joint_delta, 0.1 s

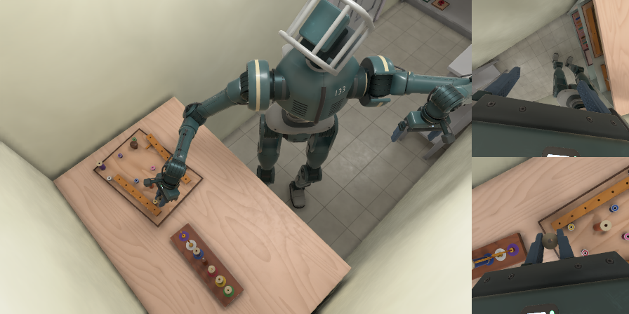R joints -11 46 27 104 26 -89 -131, 363 -604 137, 25 -44 -87, -87 -50 0, 25. L joints 127 68 -83 123 -54 115 -117, 289 279 454, 0 0 -100, 0 -100 0, 110. Torso joints 508. Base. Camera 828 -302 1421, -45 0 -89, 3 100 -1

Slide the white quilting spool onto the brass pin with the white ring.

R592517402487504488499497 L501499500499501501500500
